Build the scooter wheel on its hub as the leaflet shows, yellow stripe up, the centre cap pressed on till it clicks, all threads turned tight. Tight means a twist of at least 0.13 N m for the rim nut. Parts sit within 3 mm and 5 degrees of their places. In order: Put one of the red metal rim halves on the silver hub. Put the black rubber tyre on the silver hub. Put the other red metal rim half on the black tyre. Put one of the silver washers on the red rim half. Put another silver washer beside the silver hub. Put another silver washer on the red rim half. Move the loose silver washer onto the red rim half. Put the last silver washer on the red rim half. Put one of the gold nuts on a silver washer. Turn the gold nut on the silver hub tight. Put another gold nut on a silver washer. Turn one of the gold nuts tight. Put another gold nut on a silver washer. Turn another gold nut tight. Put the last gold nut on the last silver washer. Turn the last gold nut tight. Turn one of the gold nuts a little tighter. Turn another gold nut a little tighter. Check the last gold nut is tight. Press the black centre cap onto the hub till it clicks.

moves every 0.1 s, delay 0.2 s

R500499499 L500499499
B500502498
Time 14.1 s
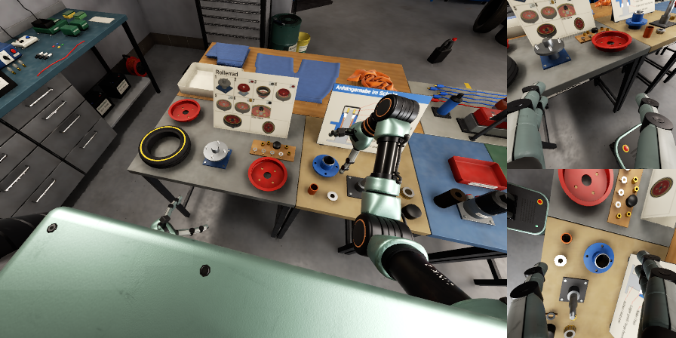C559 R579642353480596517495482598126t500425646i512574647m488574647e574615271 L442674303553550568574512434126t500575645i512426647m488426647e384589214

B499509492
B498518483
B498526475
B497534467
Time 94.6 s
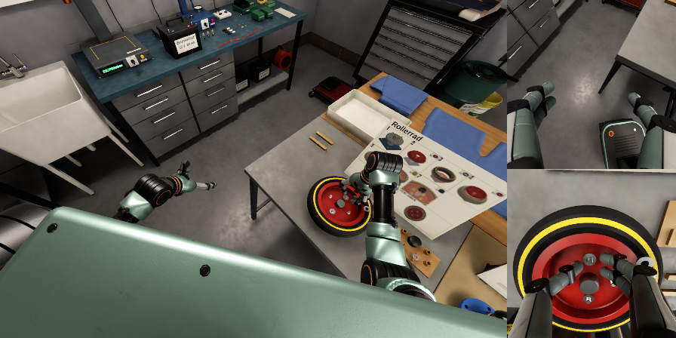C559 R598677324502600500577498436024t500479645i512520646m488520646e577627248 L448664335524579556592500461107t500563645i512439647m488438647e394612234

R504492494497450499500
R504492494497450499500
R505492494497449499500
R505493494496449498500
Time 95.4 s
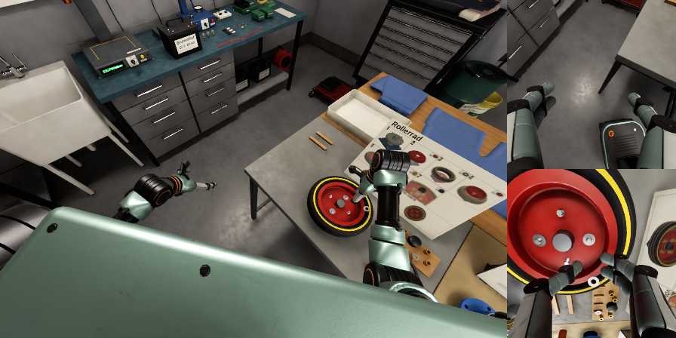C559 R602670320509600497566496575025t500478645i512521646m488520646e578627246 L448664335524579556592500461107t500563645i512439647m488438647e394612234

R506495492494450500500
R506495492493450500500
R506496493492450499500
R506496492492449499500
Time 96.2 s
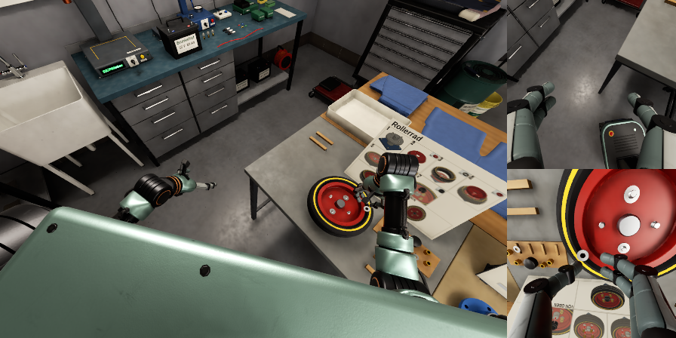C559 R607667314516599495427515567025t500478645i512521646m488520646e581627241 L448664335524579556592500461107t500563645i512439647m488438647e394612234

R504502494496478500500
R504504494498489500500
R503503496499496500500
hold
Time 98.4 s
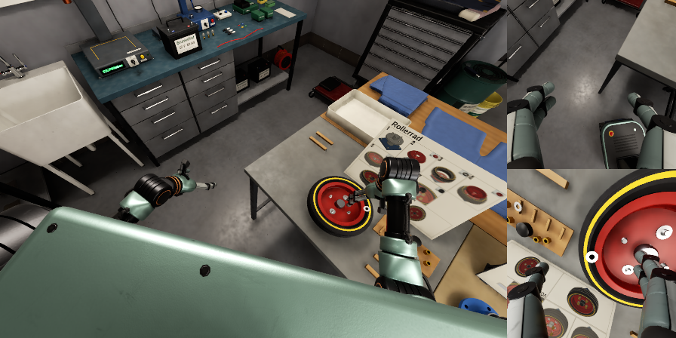C559 R610669311519598494406519527122t500430646i512568647m488569647e583628239 L448664335524579556592500461107t500563645i512439647m488438647e394612234

Rt500506500i500489500m500489500
Rt500505500i500488500m500488500
Rt500506500i500489498m500489499
Rt500507500i500488493m500489494
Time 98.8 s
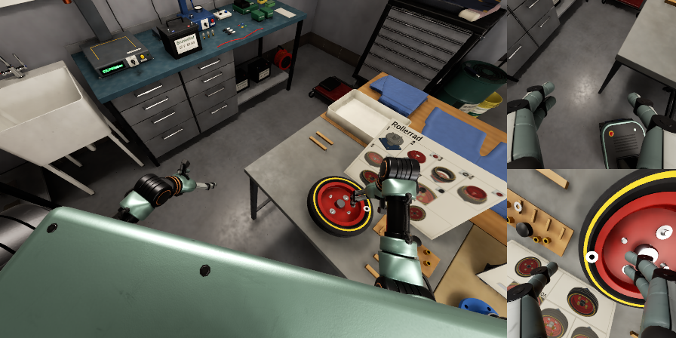C559 R610669311519598494406519527096t500442646i512554647m488555647e583628239 L448664335524579556592500461107t500563645i512439647m488438647e394612234

Rt500508500i500487488m500488489
Rt500509499i500487486m500487485
Rt500509495i500489490m500489489
Rt500509492i500490495m500489494
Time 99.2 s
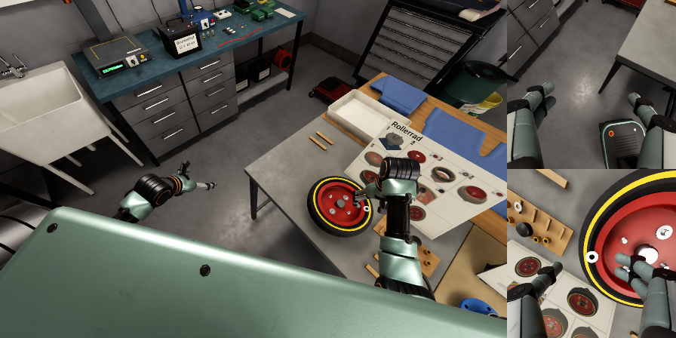C559 R610669311519598494406519527073t500449646i512538641m488539642e583628239 L448664335524579556592500461107t500563645i512439647m488438647e394612234

Rt500510488i500491498m500490498
Rt500512488i500495500m500495500
Rt500510492i500496500m500496500
Rt500508496
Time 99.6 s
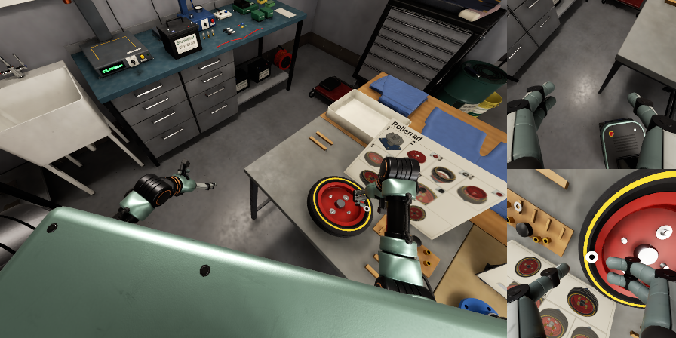C559 R610669311519598494406519527047t500462638i512525631m488526631e583628239 L448664335524579556592500461107t500563645i512439647m488438647e394612234

Rt500506499
Rt500505500
Rt500505500
Rt500503500
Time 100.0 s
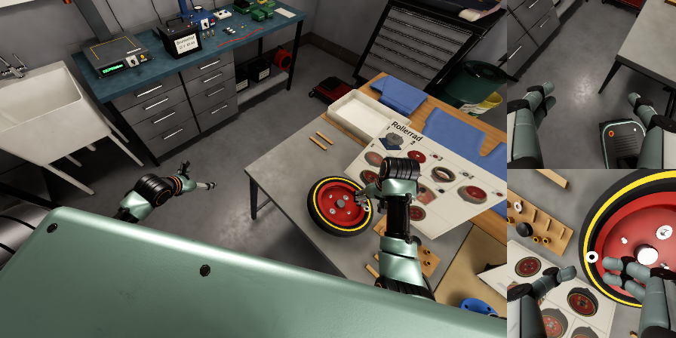C559 R610669311519598494406519527031t500474630i512522631m488522631e583628239 L448664335524579556592500461107t500563645i512439647m488438647e394612234

hold
hold
R501506499
R503512498
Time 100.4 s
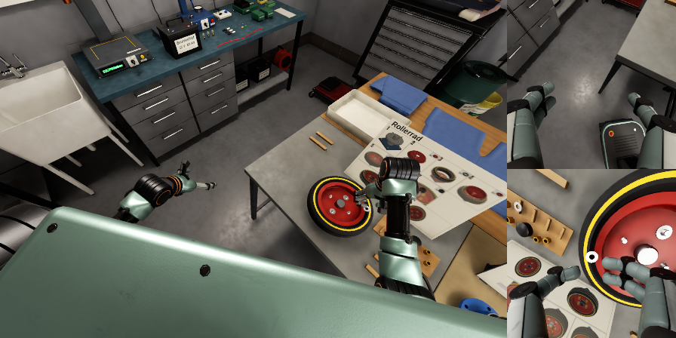C559 R610669311519598494406519527028t500477630i512521631m488522631e583628239 L448664335524579556592500461107t500563645i512439647m488438647e394612234

R503513498
R502509498
R501505498
R500502499
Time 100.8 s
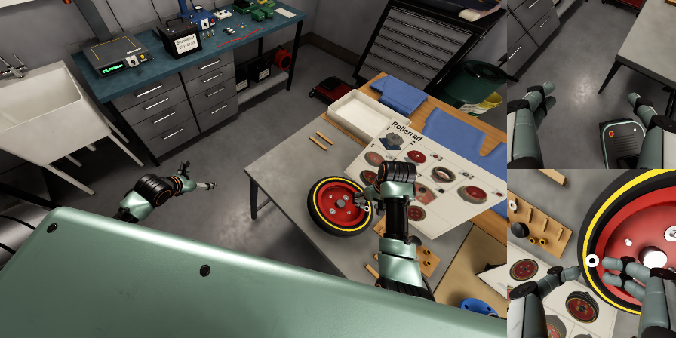C559 R611673311518598494406519527028t500477630i512521631m488522631e583628238 L448664335524579556592500461107t500563645i512439647m488438647e394612234

R500500499
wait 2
R501503499
R501507499
R501509498
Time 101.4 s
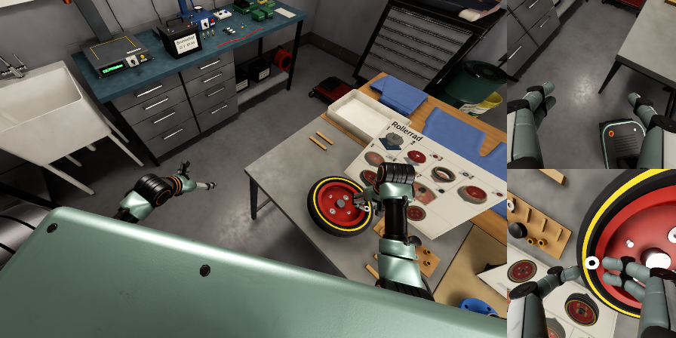C559 R611674311518598494406519527028t500477630i512521631m488522631e582628238 L448664335524579556592500461107t500563645i512439647m488438647e394612234

R502508498
R501506499
R501504499
hold
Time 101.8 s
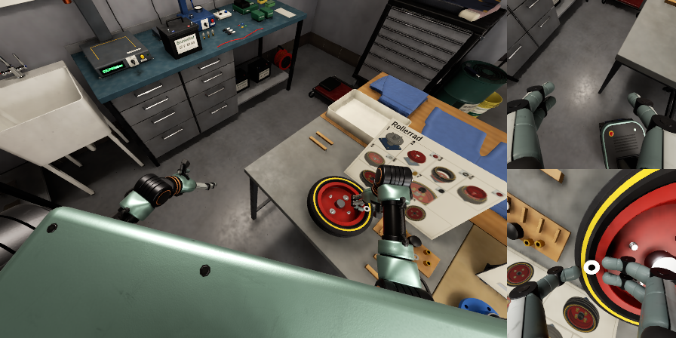C559 R611678311518598494406519527028t500477630i512521631m488522631e582628237 L448664335524579556592500461107t500563645i512439647m488438647e394612234

hold
hold
R501501499t500504499i500496500m500496500
Rt500504499i500495500m500495500
Rt500504500
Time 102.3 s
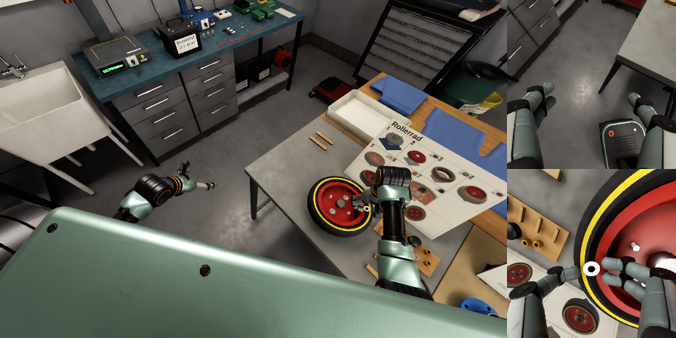C559 R612679311518598494406519527027t500477630i512521630m488521630e582628237 L448664335524579556592500461107t500563645i512439647m488438647e394612234

Rt500503500i500496500m500496500
Rt500503501i500496501m500496501
Rt500503500i500496501m500496501
Rt500503500i500496501m500496501
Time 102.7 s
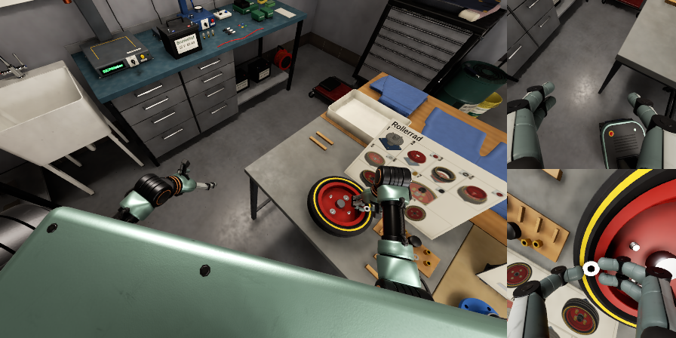C559 R612679311518598495406519527017t500482629i512516630m488516630e582628237 L448664335524579556592500461107t500563645i512439647m488438647e394612234

Rt500499499i500501500m500495500
Rt500500499i500499500m500499500
Rt500502499i500498499m500499499
Rt500504499m500499499
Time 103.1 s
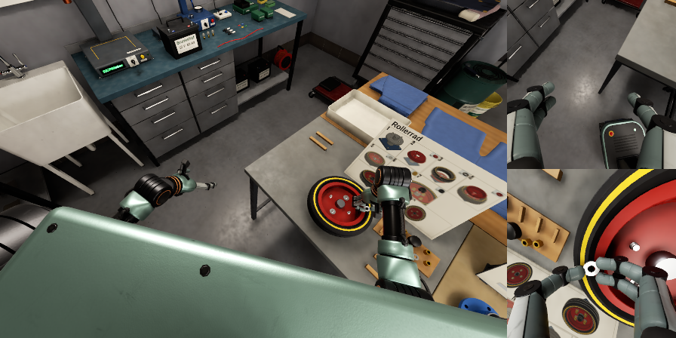C559 R612679311518598494406519527013t500483630i512514631m488512631e583628237 L448664335524579556592500461107t500563645i512439647m488438647e394612234

Ri500497499
Rm500498499
hold
hold
R499494498500497501500
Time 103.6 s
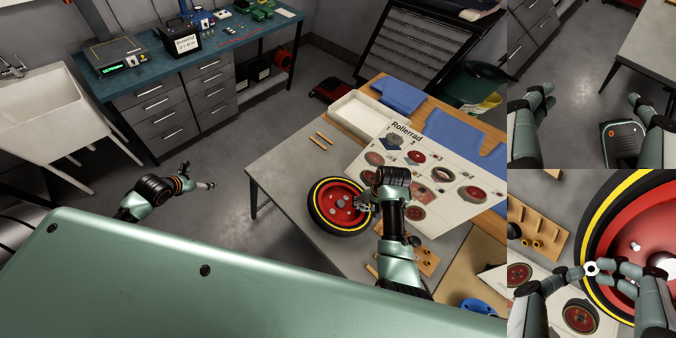C559 R612679311518598494406519527013t500483629i512514630m488512631e582628237 L448664335524579556592500461107t500563645i512439647m488438647e394612234

R496489498500492502500
R488487497499480505500
R480490496497468508500
R476497496498463509500
R475505496499462509500
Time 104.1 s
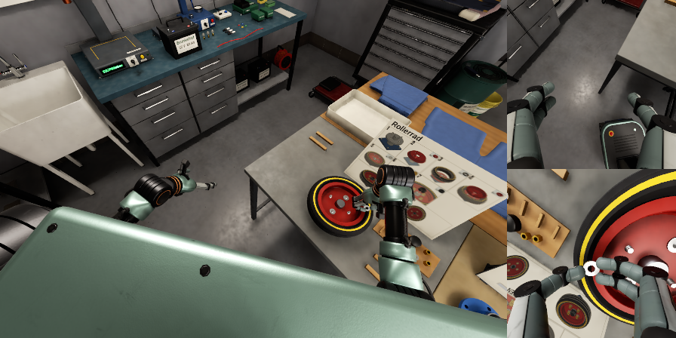C559 R609676310515599496402515512013t500483630i512514631m488513631e582628236 L448664335524579556592500461107t500563645i512439647m488438647e394612234

R480510496500467508500
R486510497501475506500
R491509498501485504500
R494508498500492502500
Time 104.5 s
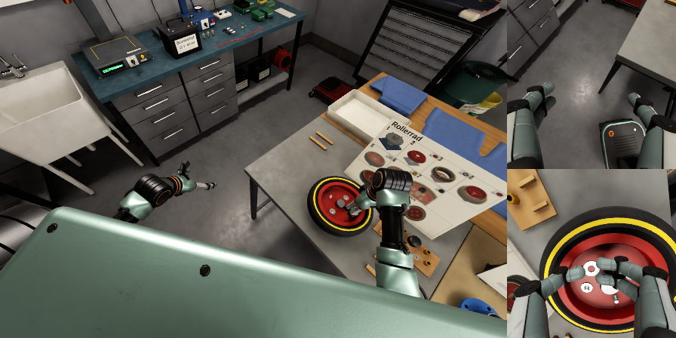C559 R599677309504600499409503459013t500483630i512514631m488513631e580629233 L448664335524579556592500461107t500563645i512439647m488438647e394612234

R498505499
hold
hold
hold
